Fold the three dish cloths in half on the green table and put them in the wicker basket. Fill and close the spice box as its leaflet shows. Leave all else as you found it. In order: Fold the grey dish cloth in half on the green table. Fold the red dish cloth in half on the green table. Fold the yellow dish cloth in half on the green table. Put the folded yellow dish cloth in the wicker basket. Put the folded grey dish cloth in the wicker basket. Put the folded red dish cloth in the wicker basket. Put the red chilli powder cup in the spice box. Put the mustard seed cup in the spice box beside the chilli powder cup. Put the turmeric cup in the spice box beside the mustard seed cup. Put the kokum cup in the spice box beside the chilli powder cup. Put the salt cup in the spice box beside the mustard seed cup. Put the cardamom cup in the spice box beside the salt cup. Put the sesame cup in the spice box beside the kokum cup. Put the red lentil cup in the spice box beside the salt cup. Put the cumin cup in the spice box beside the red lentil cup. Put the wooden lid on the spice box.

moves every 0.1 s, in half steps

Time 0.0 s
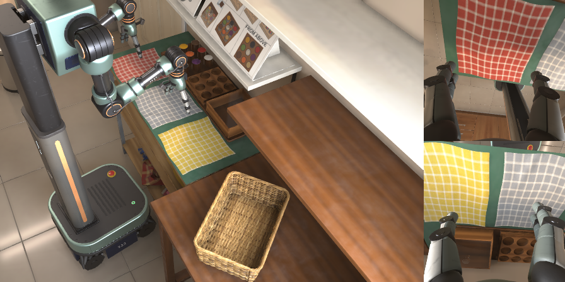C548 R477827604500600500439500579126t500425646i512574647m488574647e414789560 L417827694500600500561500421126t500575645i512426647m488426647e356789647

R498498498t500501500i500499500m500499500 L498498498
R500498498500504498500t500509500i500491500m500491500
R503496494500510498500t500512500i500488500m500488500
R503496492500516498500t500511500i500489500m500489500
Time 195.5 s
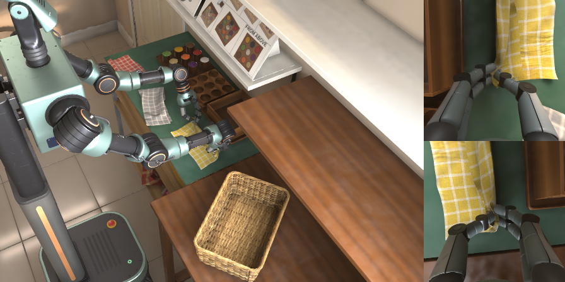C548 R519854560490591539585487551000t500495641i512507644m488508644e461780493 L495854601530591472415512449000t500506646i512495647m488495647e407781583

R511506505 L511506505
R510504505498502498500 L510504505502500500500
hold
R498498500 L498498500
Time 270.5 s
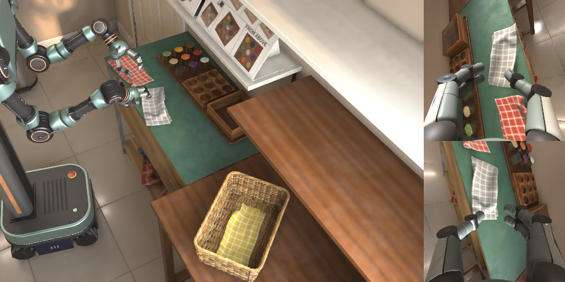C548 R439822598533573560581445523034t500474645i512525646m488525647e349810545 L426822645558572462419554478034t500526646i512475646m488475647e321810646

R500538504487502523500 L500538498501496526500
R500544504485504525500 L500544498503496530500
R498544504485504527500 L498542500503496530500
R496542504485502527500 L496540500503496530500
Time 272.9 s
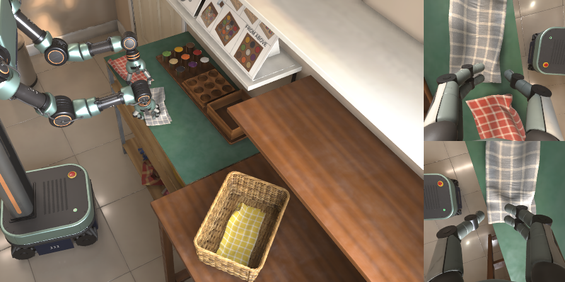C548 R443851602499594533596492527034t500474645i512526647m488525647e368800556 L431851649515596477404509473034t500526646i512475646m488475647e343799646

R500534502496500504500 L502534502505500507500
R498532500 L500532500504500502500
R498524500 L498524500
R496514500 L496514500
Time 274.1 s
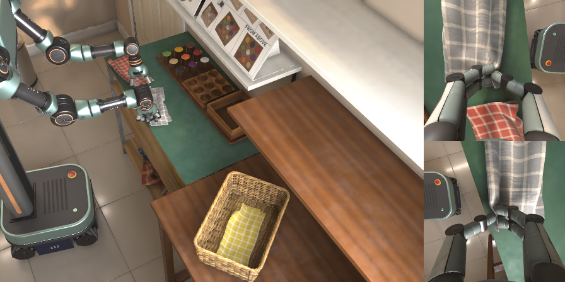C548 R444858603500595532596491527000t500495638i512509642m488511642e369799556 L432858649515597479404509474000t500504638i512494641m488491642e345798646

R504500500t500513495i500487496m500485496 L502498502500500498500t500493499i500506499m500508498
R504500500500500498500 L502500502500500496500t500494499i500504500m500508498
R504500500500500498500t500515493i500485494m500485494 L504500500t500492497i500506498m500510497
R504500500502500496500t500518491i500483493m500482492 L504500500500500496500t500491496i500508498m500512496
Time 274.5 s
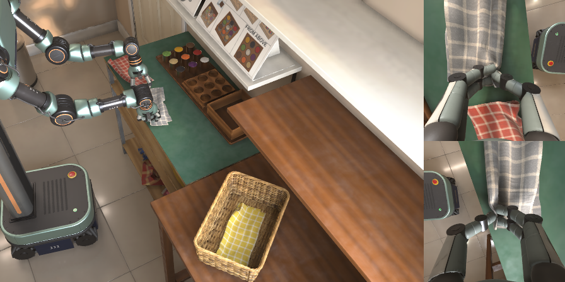C548 R445857603502595532596489527000t500495640i512509643m488510644e369799556 L433858649517596479404511474000t500504640i512495642m488491644e345798647

R504500500502500496500 L506498501503500494500t500488494i500509496m500514494
R504500500501500494500t500518490i500482492 L504498502503500494500t500483490i500513494m500518491
R504502500501500494500i500480491m500481491 L504500502503500494500t500482489m500519491
R502500498501500494500t500517490 L504498502503500494500t500481489i500513494
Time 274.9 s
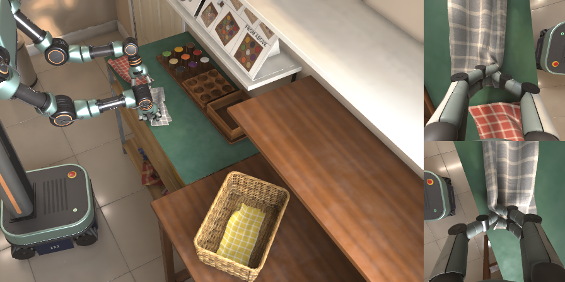C548 R446857603505594534595485526000t500497639i512509645m488509644e368799556 L434858650521596481405515474000t500503640i512498642m488491644e343799646

R502500498501500494500 L504498502503500494500m500520491
Ri500480490m500481491 Li500512494m500521490
R500500498500500498500t500518490 Lt500481488
Li500513493
R498496498 L500498502
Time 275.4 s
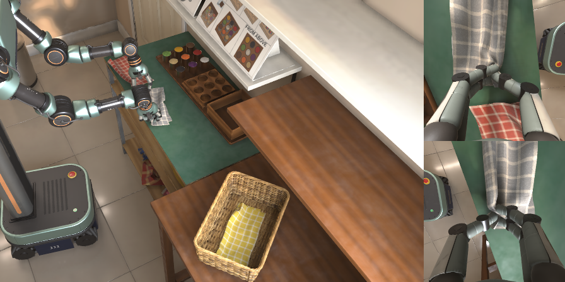C548 R447858603507594534595483526000t500497640i512509645m488509645e367800556 L434857650523596481405517474000t500502640i512499642m488491645e343799645

R500486498502500498500t500518489i500479490m500480490 L502486502498500498500m500522489
R504474498 L504474502
R506468499502500496500t500519489 L502468502500500496500
R504464500504498496500i500479489 L504466502498500496500t500480488
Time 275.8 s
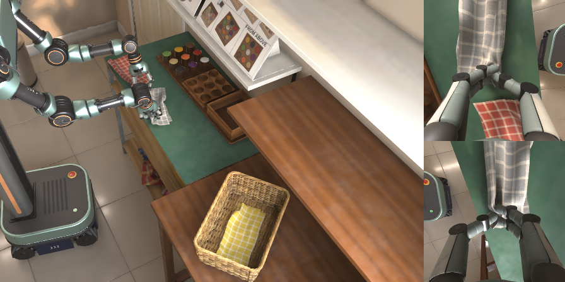C548 R447854604508593535595482526000t500497640i512509645m488509645e367800556 L435854650524595481405518474000t500502641i512499642m488491645e343799645

R502466500 L502466502498500496500
R504468498502500498500t500519488m500479489 L504468502
R504478498502500498500 L502480502t500480487i500514493
L500490502
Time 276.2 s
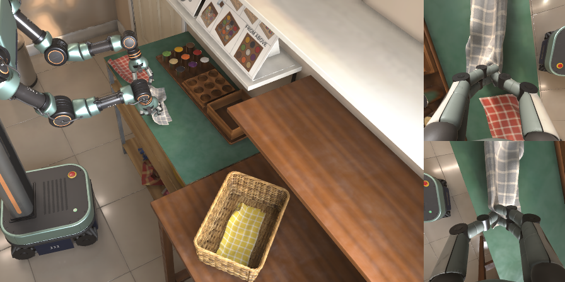C548 R448848604510592537594479526000t500497640i512509645m488509645e367800556 L436848650526594480406521473000t500502641i512499643m488491645e343799646

Li500514492m500523488
hold
R498496498 L498496500500502498500m500524488
R498484498502500498500 L498484500498502496500
R496470496505500494500 L496470498497502494500
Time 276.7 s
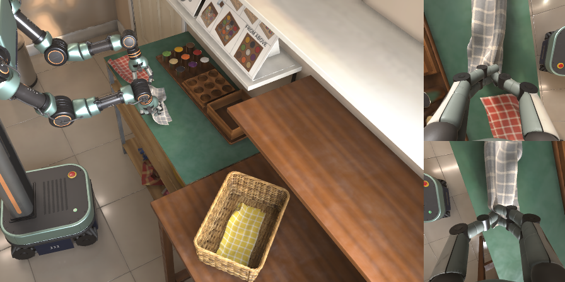C548 R449847604510592538594479527000t500497640i512509645m488509645e367800556 L436847650527594480406521474000t500502641i512500643m488491646e343799646

R494460495507500493500i500479489 L494460495495502491500t500480487
R494454495507498493500 L491456493495502489500
R493452493507498491500 L489452493494502485500
R491452493509498491500 L485452492492504485500
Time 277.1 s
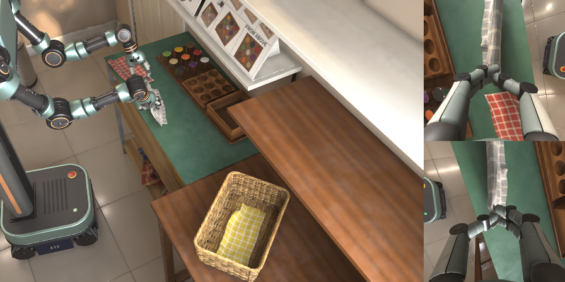C548 R448838603515589542592472526000t500497640i512508645m488509645e364802555 L435837649535591475408528474000t500502641i512501642m488491646e339802645

R481450490513496489500t500519488 L477450491492504483500
R469450487515496488500 L469450489490506481500
R462454484515496488500 L461454486490506481500
R458458483515496488500 L455458485490506481500
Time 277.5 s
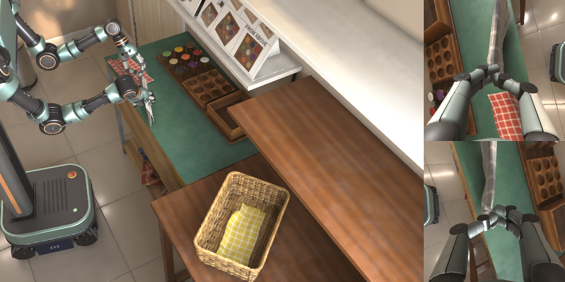C548 R443827601522583552589461525000t500497640i512508645m488509645e357806550 L430827647545583468411539476000t500502641i512501642m488491646e331806645

R458464483516494486500 L455464487492506479500
R457468485516494484500 L459468487492506477500
R457472487516494486500 L459472487494508479500
R459476487515494488500 L459476489496506481500
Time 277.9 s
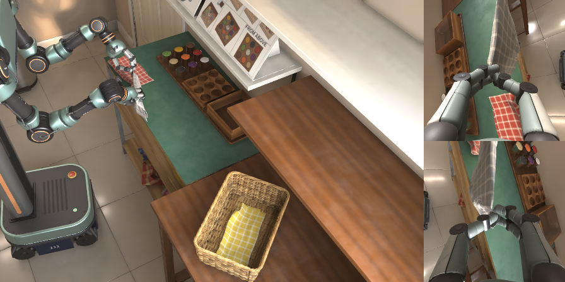C548 R434820598528573562583449523000t500497640i512508645m488509645e347810544 L421820644556573461417552477000t500501641i512501642m488491646e319810645

R465482490513494487500 L463482492496504483500
R469486493509496489500 L469486493496504485500
R481492494507498495500 L480492496
R492496499502498498500
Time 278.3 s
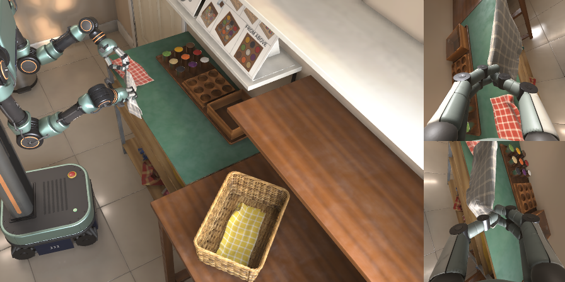C548 R427817596531566568578441521000t500497640i512508645m488509645e340812538 L414817642562566458422559478000t500501641i512501642m488491646e309812646

hold
hold
hold
B505498496
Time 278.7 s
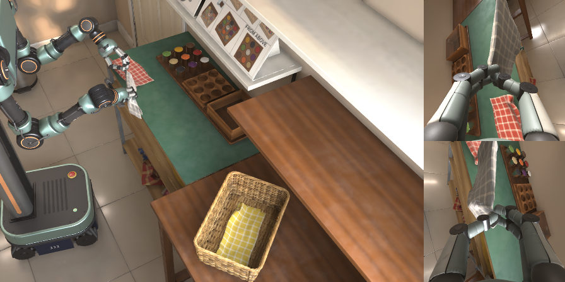C548 R428817596531566568578441522000t500497640i512508645m488509645e340812538 L415817642562566458422559478000t500501641i512501642m488491646e310812646

B513493488
B523487479
B533482470
B542477462
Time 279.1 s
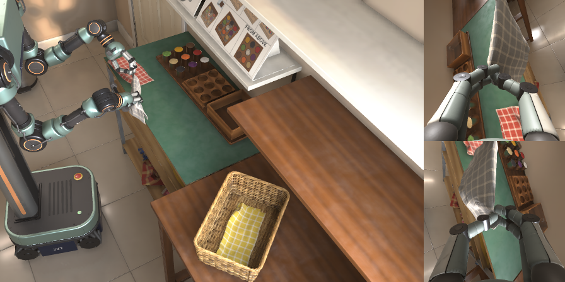C548 R434817589534566566578441519000t500497640i512508645m488509645e347812533 L423817636560566455421559481000t500501641i512501642m488491646e323812643

R507502495 B548473456
B552469451
B554468449
B558466445
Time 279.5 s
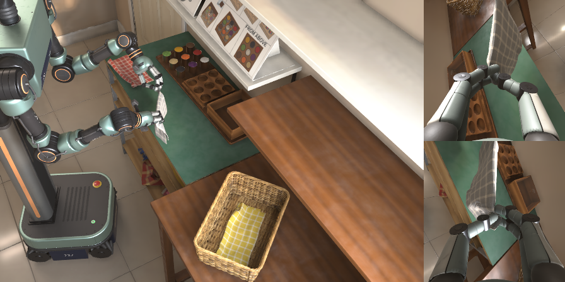C548 R459817564543567561581441508000t500497640i512508645m488509645e364812519 L454817611553566447419559492000t500501641i512501642m488491646e356812631

B556467447
B556467447
B551470452
B548472455
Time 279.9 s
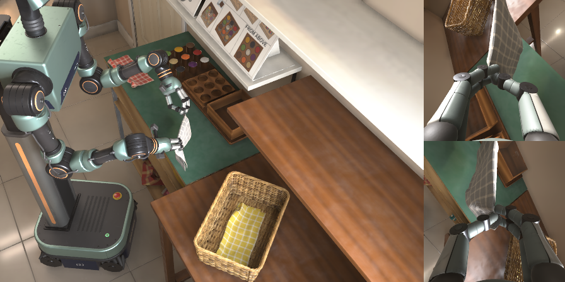C548 R482817526553566553581441493000t500497640i512508645m488509645e379812502 L486817573543567439419559507000t500501641i512501642m488491646e389812614

B539478463
B532482470
B523487478
B514493487
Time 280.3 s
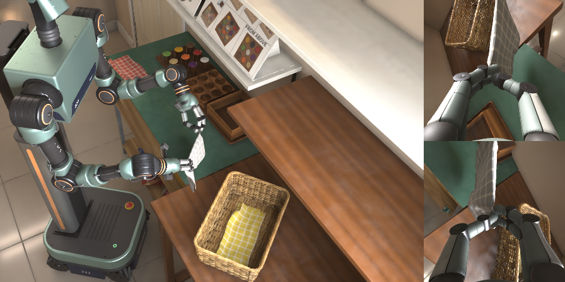C548 R491817505557566548580441486000t500497640i512508645m488509645e387812490 L499817553537567436420558514000t500501641i512501642m488491646e407812601

hold
B500500500
B500499499
B502499498
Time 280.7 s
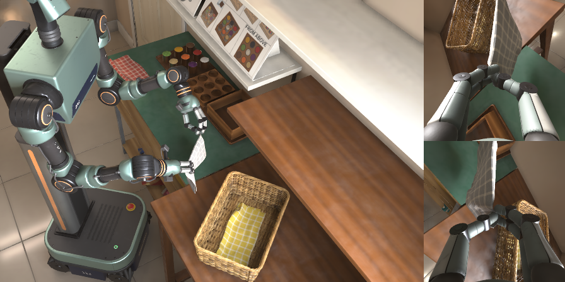C548 R492817503558566547579441485000t500497640i512508645m488509645e387812489 L500817550537566435421559515000t500501641i512501642m488491646e408812600

B504498497
B505498497
B505497496
B505497495
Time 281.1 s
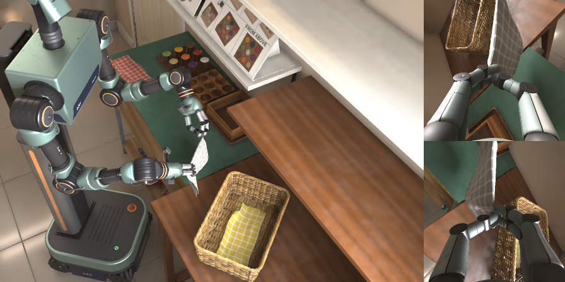C548 R493817500558566547579441484000t500497640i512508645m488509645e389812488 L503817547536567435420558516000t500501641i512501642m488491646e411812598

B506497494
B507497494
B507496493
B508496493
